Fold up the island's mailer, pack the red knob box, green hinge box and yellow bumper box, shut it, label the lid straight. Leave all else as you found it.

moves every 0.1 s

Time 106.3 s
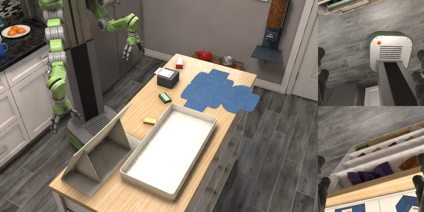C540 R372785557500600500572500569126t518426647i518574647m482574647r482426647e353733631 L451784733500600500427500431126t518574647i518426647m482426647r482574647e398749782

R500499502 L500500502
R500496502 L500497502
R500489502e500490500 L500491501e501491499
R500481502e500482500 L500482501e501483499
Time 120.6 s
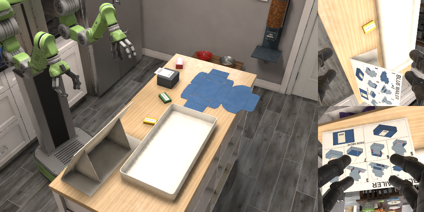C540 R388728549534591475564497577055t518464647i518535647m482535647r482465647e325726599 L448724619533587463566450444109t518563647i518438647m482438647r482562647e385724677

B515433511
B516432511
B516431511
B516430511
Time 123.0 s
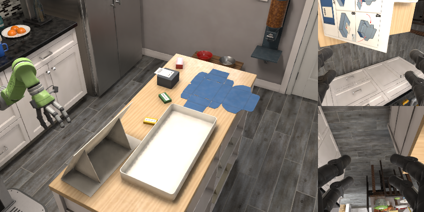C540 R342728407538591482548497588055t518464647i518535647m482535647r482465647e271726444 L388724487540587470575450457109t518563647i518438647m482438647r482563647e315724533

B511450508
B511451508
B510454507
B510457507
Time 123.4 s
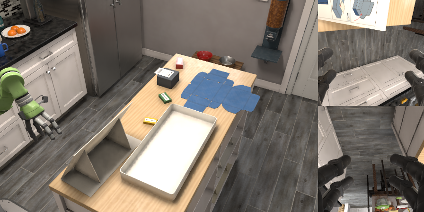C540 R339728390539591483546497589055t518464647i518535647m482535647r482465647e267726425 L383724471541587471576450459109t518563647i518438647m482438647r482563647e309724515

B509460506
B508462506
B507466506
B507469505
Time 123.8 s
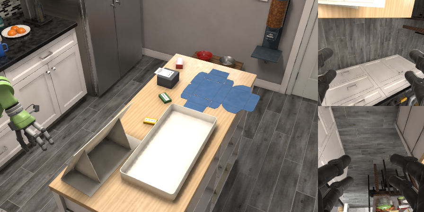C540 R336728376539591484545497589055t518464647i518535647m482535647r482465647e264726410 L379724457541587471577450460109t518563647i518438647m482438647r482563647e304724500

B507471505
L500500502 B506475504
B505478504
B504482503
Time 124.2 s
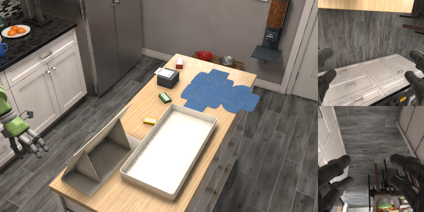C540 R335728366539591484543497590055t518464647i518535647m482535647r482465647e262726400 L376724449541587472578450461109t518563647i518438647m482438647r482563647e301724491

B503485502
B502488501
B501492501
B501495501
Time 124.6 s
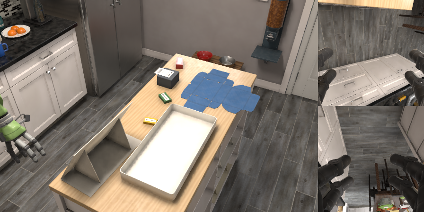C540 R333728362539591485543497590055t518464647i518535647m482535647r482465647e261726395 L375724444542587472578450462109t518563647i518438647m482438647r482563647e300724486

hold
hold
hold
hold
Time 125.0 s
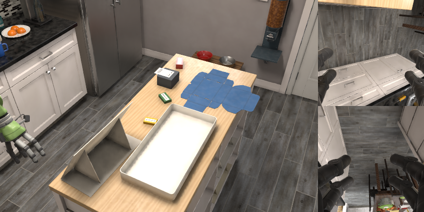C540 R334728362539591485543497590055t518464647i518535647m482535647r482465647e261726394 L375724444542587472578450462109t518563647i518438647m482438647r482563647e299724485

hold
hold
hold
B502498505
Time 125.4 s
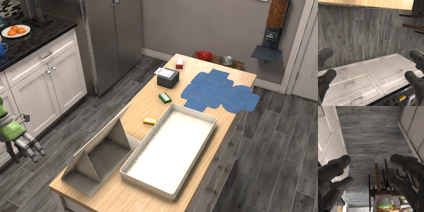C540 R334728362539591484543497590055t518464647i518535647m482535647r482465647e261726394 L375724444542586472578450462109t518563647i518438647m482438647r482563647e299724485

B506494515
B512490528
B518485540
B523481551
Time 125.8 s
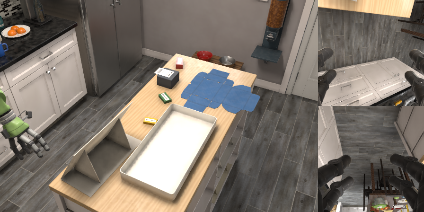C540 R343727365540591487536497593055t518464647i518535647m482535647r482465647e268726392 L378723451544586475580450467109t518563647i518438647m482438647r482563647e301724485

B527478560
B531476569
B533474575
B535472579
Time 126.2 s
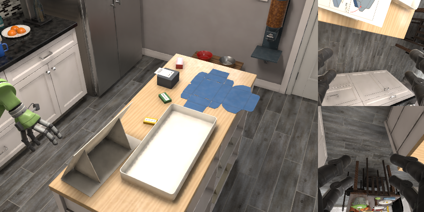C540 R368728374542591495518497598055t518464647i518535647m482535647r482465647e289726387 L386724465547587484585450483109t518563647i518438647m482438647r482563647e303724485

B536472580
B536472579
B534473577
B532475572
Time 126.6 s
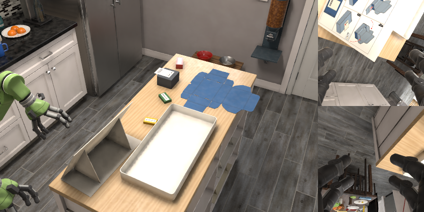C540 R394728392542591505495497600055t518464647i518535647m482535647r482465647e314726387 L391724485550587495587450503109t518563647i518438647m482438647r482563647e305724485

B529477566
B525480556
B520483546
B515488535
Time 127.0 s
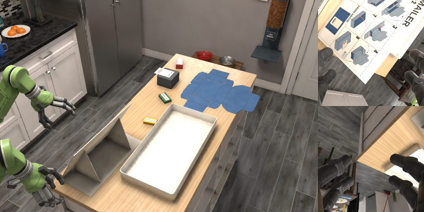C540 R410728410540591512478497598055t518464647i518535647m482535647r482465647e332726390 L392724500550587504585450518109t518563647i518438647m482438647r482563647e306724486

B510492522
B504496510
B502496507
B502492515
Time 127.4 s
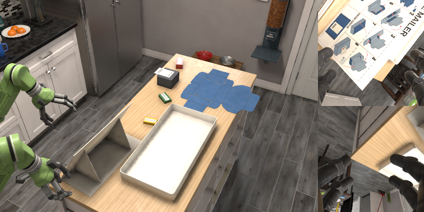C540 R413728415540591514474497596055t518464647i518535647m482535647r482465647e336726392 L391724504550587506584450522109t518563647i518438647m482438647r482563647e306724486

B505486527
B507480538
B509474548
B511468557
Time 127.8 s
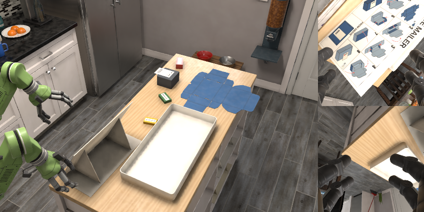C540 R417728424538591518464497593055t518464647i518535647m482535647r482465647e344726393 L386724511549586511581450530109t518563647i518438647m482438647r482563647e305724484

B513465565
B515462571
B516459576
B517457581
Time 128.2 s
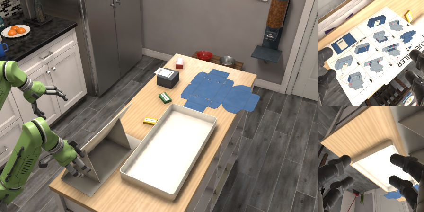C540 R425728441534591525446497584055t518464647i518535647m482535647r482465647e359726396 L377724520546586520574450546109t518563647i518438647m482438647r482563647e302724477

B517457583
B517457582
B517457581
B516458578
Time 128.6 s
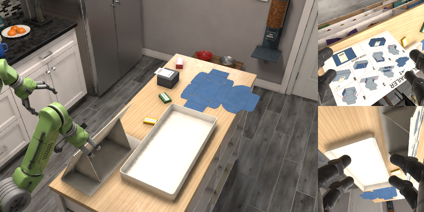C540 R428728463527591532428497569055t518464647i518535647m482535647r482465647e374726405 L363724529540587531561450562109t518563647i518438647m482438647r482563647e300724470

B515461573
B513464567
B512468559
B510473550
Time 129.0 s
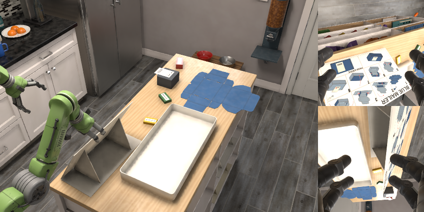C540 R427728482520591537416497554055t518464647i518535647m482535647r482465647e386726414 L350724533533587538548450573109t518563647i518438647m482438647r482563647e300724463

B508479540
B505485530
B503490519
hold
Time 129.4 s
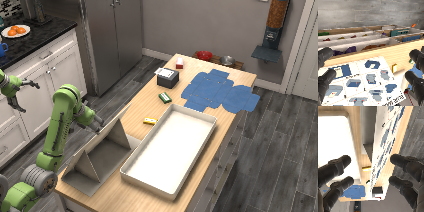C540 R425728491516591539411497545055t518464647i518535647m482535647r482465647e390726419 L344724534529587541541450577109t518563647i518438647m482438647r482563647e300724460

B500496501
B500492499
B500485500
B500479500
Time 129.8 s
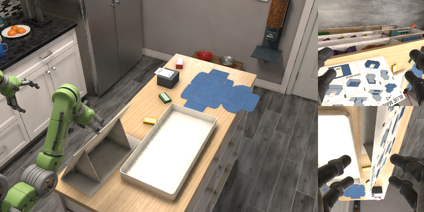C540 R426727490517591539411497545055t518464647i518535647m482535647r482465647e393726417 L345724533530586541540450577109t518563647i518438647m482438647r482563647e303724459

B500473500
B500468499
B500463500
B500458500
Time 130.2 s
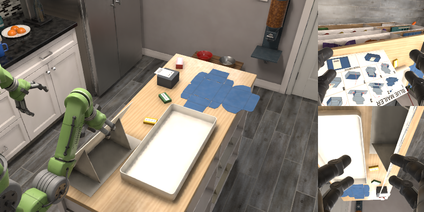C540 R439728484517591539411497545055t518464647i518535647m482535647r482465647e405726411 L358724527529587541540450577109t518563647i518438647m482438647r482563647e315724453

B500453500
B500449500
B500445500
B500442500
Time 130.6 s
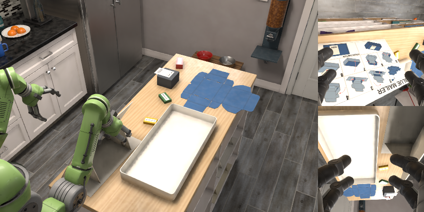C540 R457728474517591539411497545055t518464647i518535647m482535647r482465647e423726402 L375724518529586541540450577109t518563647i518438647m482438647r482563647e333724443

B500438500
B500436500
B500434500
B500433500
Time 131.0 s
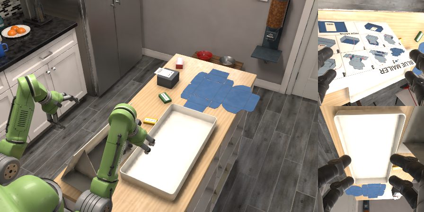C540 R481728461517591539411497545055t518464647i518535647m482535647r482465647e446726389 L399724505529587541540450577109t518563647i518438647m482438647r482563647e356724430

B500432500
B500432500
B500432500
B500432500
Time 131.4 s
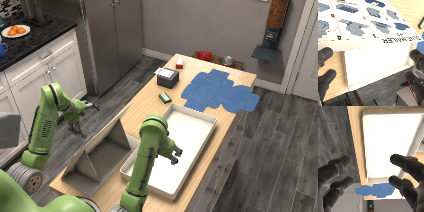C540 R506728448517591539411497545055t518464647i518535647m482535647r482465647e471726376 L424724491529587541540450577109t518563647i518438647m482438647r482563647e381724417

B500433500
B500435499
B500438499
B500440500
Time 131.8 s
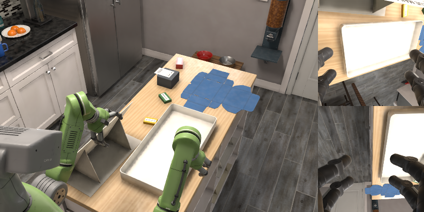C540 R530728435516591539411497545055t518464647i518535647m482535647r482465647e495726363 L449724479529587541541450577109t518563647i518438647m482438647r482563647e405724404

B500443501
B500447500
B500451500
B500455500
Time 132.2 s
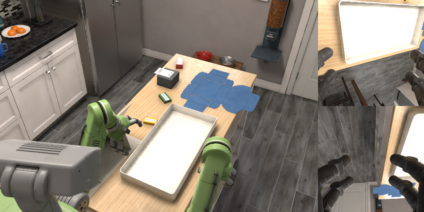C540 R550728424516591539411497545055t518464647i518535647m482535647r482465647e515726353 L469724468529587541541450577109t518563647i518438647m482438647r482563647e425724394

B500460500
B500465500
B500471500
B500477500
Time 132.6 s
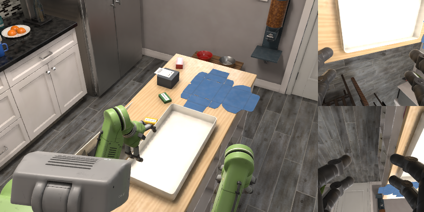C540 R564728417516591539411497545055t518464647i518535647m482535647r482465647e528726346 L482724461529587541541450577109t518563647i518438647m482438647r482563647e439724387

B500482500
B500488500
B500494500
B500497502
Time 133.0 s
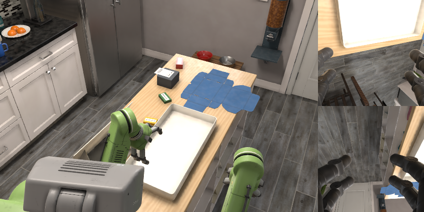C540 R568728415516591539411497545055t518464647i518535647m482535647r482465647e533726343 L487724458529587541541450577109t518563647i518438647m482438647r482563647e443724384

B500495507
B500490514
B500485522
B500479529
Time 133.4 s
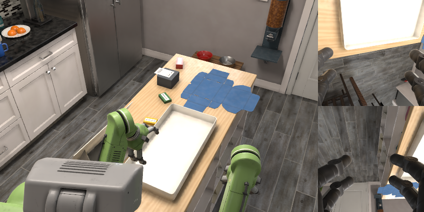C540 R566728418515591539409497542055t518464647i518535647m482535647r482465647e535726344 L483724458528587542537450578109t518563647i518438647m482438647r482563647e444724382

B501474536
B501469542
B502466549
B502461555
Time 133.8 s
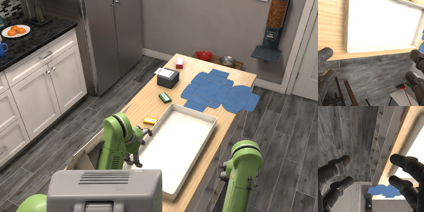C540 R565728424510591541405497531055t518464647i518535647m482535647r482465647e542726347 L478724454523586545528450582109t518563647i518438647m482438647r482563647e447724374

B502457560
B502454565
B503451570
B504447575
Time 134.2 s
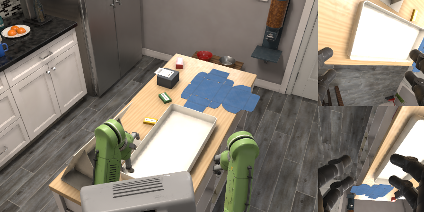C540 R559728434503591542401497513055t518464647i518535647m482535647r482465647e551726354 L468724448514586548512450586109t518563647i518438647m482438647r482563647e452724363

B504444578
B504443580
B505440584
B505439586
